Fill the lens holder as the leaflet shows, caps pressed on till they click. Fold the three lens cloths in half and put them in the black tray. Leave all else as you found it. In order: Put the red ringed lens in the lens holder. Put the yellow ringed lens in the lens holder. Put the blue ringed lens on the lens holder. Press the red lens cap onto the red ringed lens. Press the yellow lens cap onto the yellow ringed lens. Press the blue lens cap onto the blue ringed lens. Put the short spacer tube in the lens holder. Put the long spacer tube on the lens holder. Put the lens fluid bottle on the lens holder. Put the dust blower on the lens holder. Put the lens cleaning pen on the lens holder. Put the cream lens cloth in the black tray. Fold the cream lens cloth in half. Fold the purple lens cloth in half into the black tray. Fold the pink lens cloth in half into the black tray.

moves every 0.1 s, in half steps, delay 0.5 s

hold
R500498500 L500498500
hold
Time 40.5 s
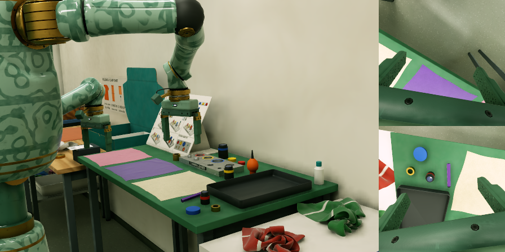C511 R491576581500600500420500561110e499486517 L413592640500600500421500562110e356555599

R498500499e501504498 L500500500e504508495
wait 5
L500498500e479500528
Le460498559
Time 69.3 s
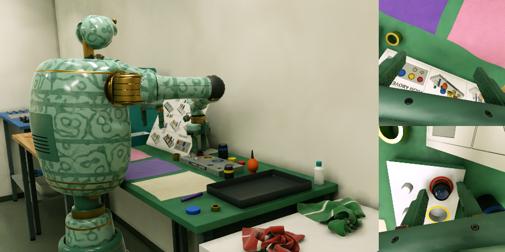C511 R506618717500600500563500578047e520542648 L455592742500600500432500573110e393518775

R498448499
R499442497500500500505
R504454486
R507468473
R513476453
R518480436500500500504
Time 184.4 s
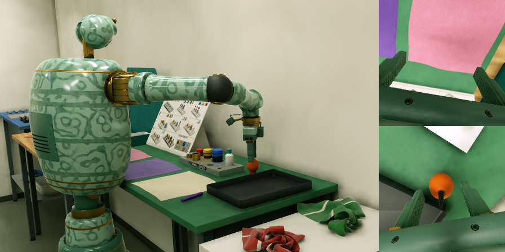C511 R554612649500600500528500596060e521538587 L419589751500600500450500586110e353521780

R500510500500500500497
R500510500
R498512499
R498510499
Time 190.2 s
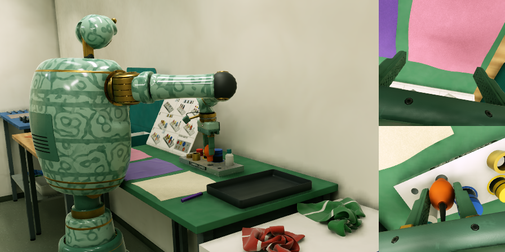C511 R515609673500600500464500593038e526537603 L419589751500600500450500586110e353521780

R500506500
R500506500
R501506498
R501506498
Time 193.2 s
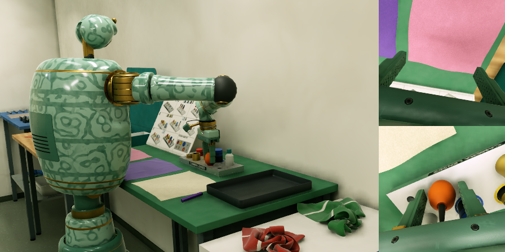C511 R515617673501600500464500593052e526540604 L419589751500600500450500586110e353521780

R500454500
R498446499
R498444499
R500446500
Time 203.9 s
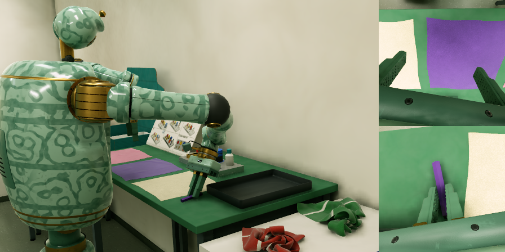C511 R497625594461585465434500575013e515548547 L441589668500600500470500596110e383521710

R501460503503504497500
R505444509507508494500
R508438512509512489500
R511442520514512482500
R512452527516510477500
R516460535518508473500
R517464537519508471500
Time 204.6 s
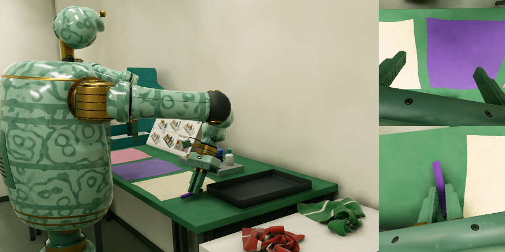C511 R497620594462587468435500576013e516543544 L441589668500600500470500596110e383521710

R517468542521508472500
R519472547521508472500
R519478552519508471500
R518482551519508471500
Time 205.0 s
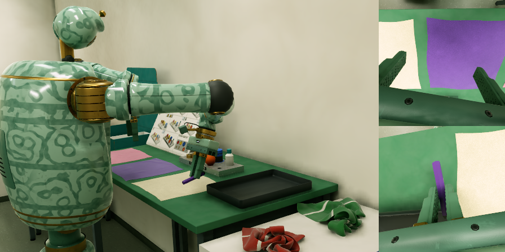C511 R500608599474595480442501581013e517536540 L441589668500600500470500595110e383521710

R516488550519506471500
R518492551520508469500
R515496552518508468500
R511498557515508469500
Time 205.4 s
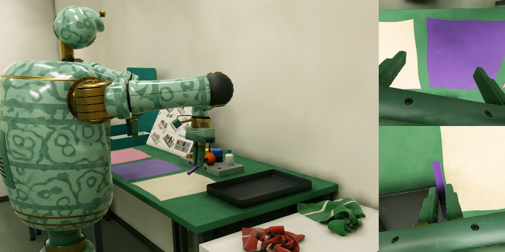C511 R504601609495600495447501585013e517532541 L441589668500600500470500595110e383521710

R507496560515508469500
R505496561516508468500
R504498562516508468500
R506500563513508469500
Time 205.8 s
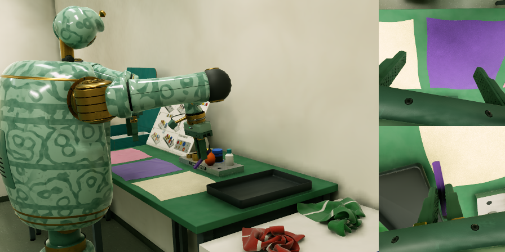C511 R508599620518598509453501588013e515530548 L441589668500600500470500596110e383521710

R510498563513508469500e462486569
R515498561515508469500e454476572
R523498558516508468500e449474570
R529500554514508467500e452498562
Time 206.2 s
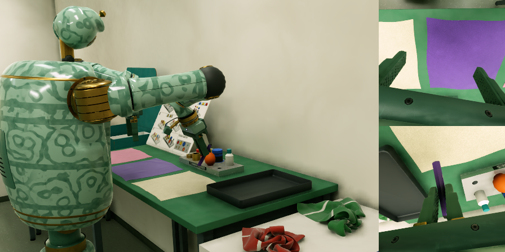C511 R510599634541589517459501591013e511529561 L441589668500600500470500596110e384521710

R540506549513504469500e463520547
R546516541512502472500
R541516531511500479500
R531514520507500483500
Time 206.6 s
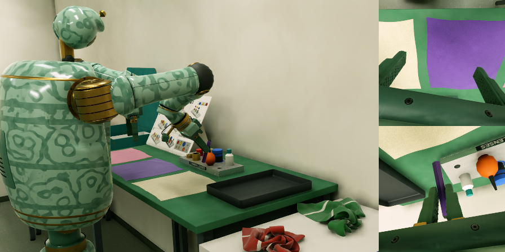C511 R513599648562575523465501594013e502526576 L441589668500600500470500595110e384521710

R518506508504500491500
hold
R501500498
hold
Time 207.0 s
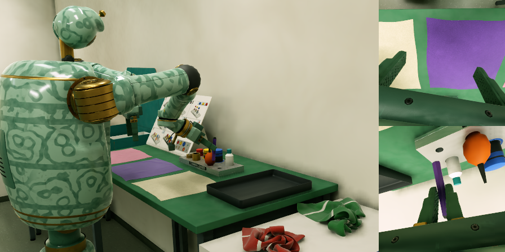C511 R522601658578557527468499595013e495532584 L441589668500600500470500596110e384521710

hold
hold
R495506496498500499500
R492512494
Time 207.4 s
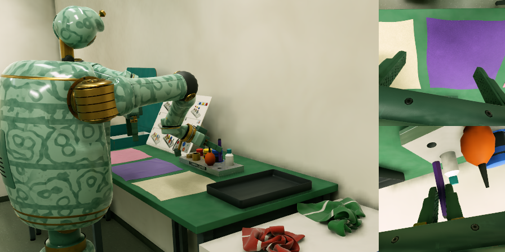C511 R525602660581552529468498595013e494533585 L441589668500600500470500596110e383521710

R490516493498502499500
R490514493498502499500
R493508497
hold
hold
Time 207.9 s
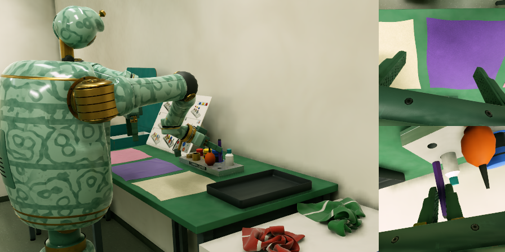C511 R524603660581552528468499595013e494534586 L441589668500600500470500595110e383521710

hold
R502500501
R506502502
R506502502
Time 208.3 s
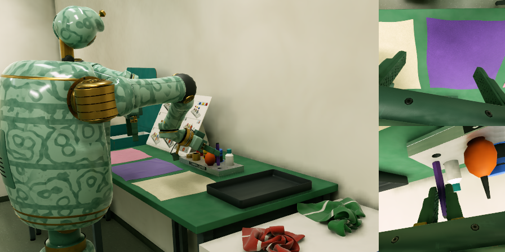C511 R523606659581552527468500595013e493535586 L441589668500600500470500595110e383521710

R505504504
R503504503
R502504501
R500504500
R498504499
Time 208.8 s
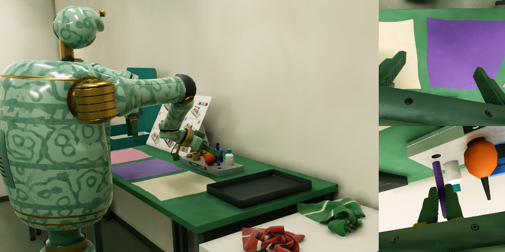C511 R524606659581552527469500595013e493536587 L441589668500600500470500596110e383521710

R498504499
R499504497
R501504498
R500502500
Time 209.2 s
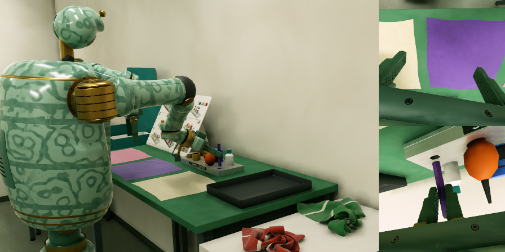C511 R524607660581552527468500595013e493537587 L441589668500600500470500596110e383521710

R500502500
R498504499
R498506499
R500498500
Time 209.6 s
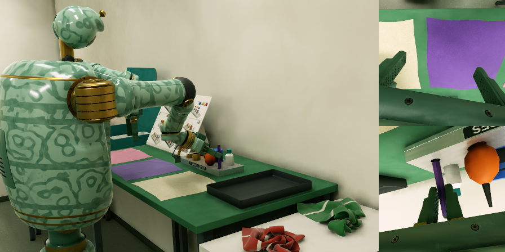C511 R524609660581552527468500595013e493538587 L441589668500600500470500596110e383521710

hold
hold
hold
hold
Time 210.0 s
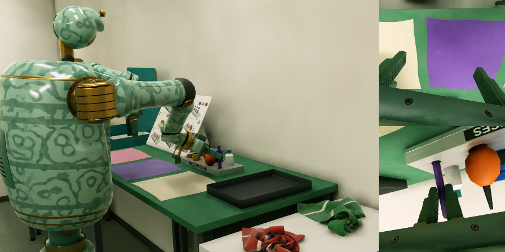C511 R524609660581552527468500595013e492539587 L441589668500600500470500596110e383521710

hold
R500498500
R500496500
R503496499
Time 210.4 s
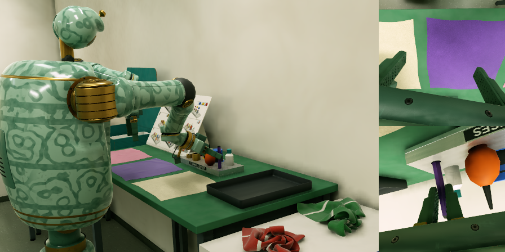C511 R524609660581552527468500595013e492539587 L441589668500600500470500596110e383521710

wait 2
R500500500
R500502500
hold
R500500500
hold
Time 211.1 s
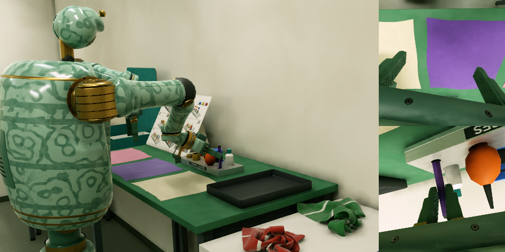C511 R525609660581552527468500595013e493538587 L441589668500600500470500596110e383521710

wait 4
R498500499
R496498498
R496496498
R496496498
R494498498
hold
R498500499
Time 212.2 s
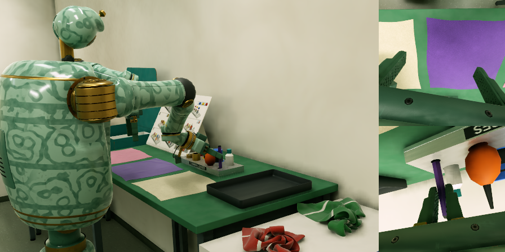C511 R525609660581552527468500595013e492538587 L441589668500600500470500596110e383521710

R498502499
R498504499
R500504500
R500504500
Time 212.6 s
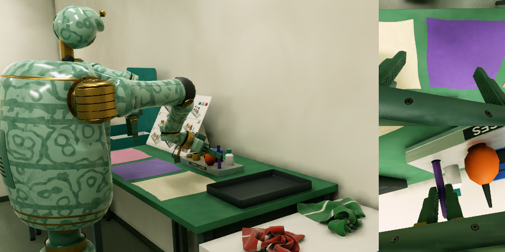C511 R524608660581552527468500595013e492538587 L441589668500600500470500596110e383521710

R499504497
R499504497
R500504500
R500504500
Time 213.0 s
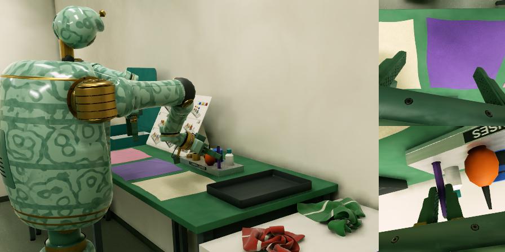C511 R524609660581552527468500595013e492539587 L441589668500600500470500596110e383521710

R498504499
R498504499
R500506500
R500506500
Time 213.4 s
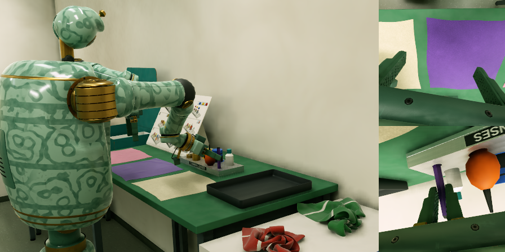C511 R524610660581552527468500595013e492539587 L441589668500600500470500596110e383521710

hold
R499502497
R499504497
R500504500
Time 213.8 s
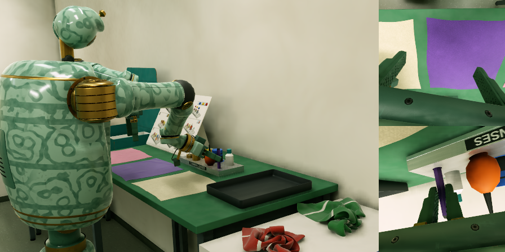C511 R524612660581552527468500595013e492541588 L441589668500600500470500596110e383521710

R500504500
R500506500
R500500500
hold
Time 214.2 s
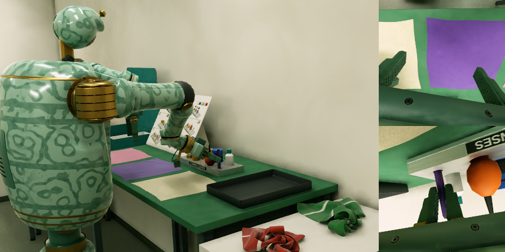C511 R524613660581552527468500595013e492541588 L441589668500600500470500596110e383521710

hold
hold
hold
hold
R499500497500500500510
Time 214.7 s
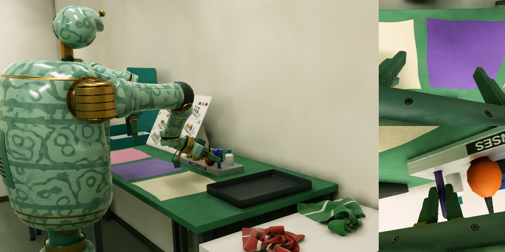C511 R524613660581552527468500595013e491541588 L441589668500600500470500596110e383521710

R499498497500500500506
hold
R500498500
R500498500500500500509
hold
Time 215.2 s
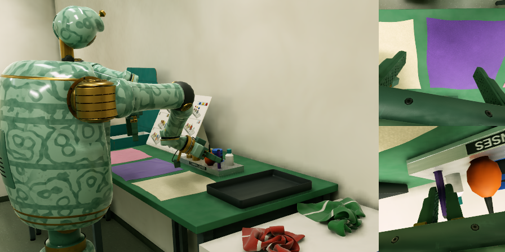C511 R524613660581552527468500595023e491541588 L441589668500600500470500596110e383521710

hold
hold
R494494498500500500504
R483486495
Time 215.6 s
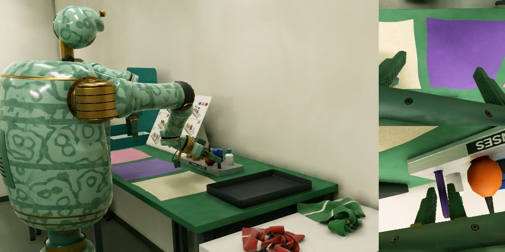C511 R524613660581552527468500595028e491541588 L441589668500600500470500596110e383521710

R472476490500500500504
R466468488
R466466488500500500504
R470466489
R477472492
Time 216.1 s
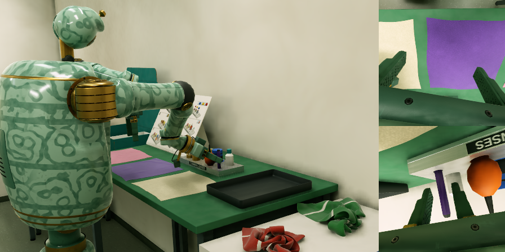C511 R523612659581552527468500595032e492539588 L441589668500600500470500596110e383521710

R489486495
hold
hold
hold
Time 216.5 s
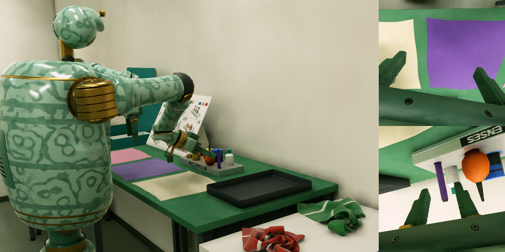C511 R516605657581552527468500595040e491532588 L441589668500600500470500596110e383521710

B499502493
B497506481
B495510467
B493514454
B491517443
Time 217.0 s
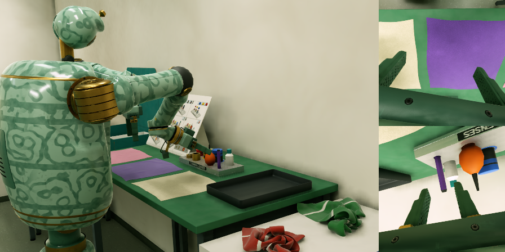C511 R514603656581552527468500595040e491530588 L441589668500600500470500596110e383521710

B490519435
R498498499 B490521429
B490522428
B489521430
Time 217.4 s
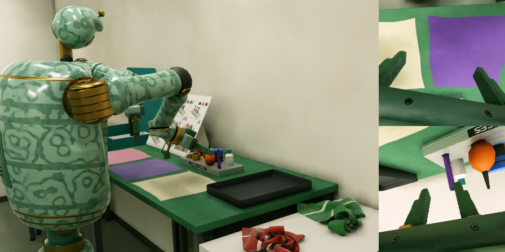C511 R516603649583552521475500597040e488530582 L445589666500600500477500597110e393521713

B490520434
B491518441
B493515451
B495511464
